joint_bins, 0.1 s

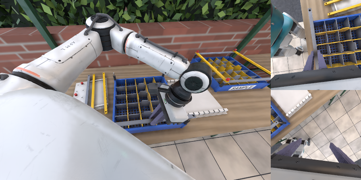R joints 94 77 -66 116 -76 115 47, 350 -370 295, 0 1 -100, -8 -100 -1, 128. L joints 97 16 -99 110 104 -92 42, 311 59 151, -16 20 -97, 77 63 0, 15. Torso joints 385. Base. Head 33 50. Camera 135 42 550, 54 35 -77, 54 -84 0

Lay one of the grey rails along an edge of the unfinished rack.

128 128 128 128 128 128 128 255 128 128 128 128 128 128 128 0 128 128 128 128 128 128
